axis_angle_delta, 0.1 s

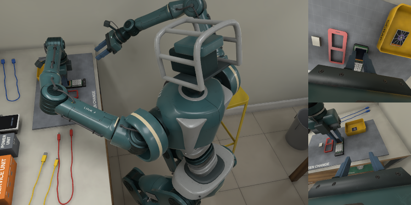R 579 19 96, 42 67 -61, 85 -52 0, 55. L 572 217 33, 0 0 -100, 85 -52 0, 23. Base. Camera -314 570 921, 44 -49 -75, -69 -72 6

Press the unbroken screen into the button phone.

right position: 0.0 0.0 -0.1
left position: 0.0 0.0 -0.8; rotation: -0.81 0.58 -0.03 0.1
base: 0.0 0.0 0.0
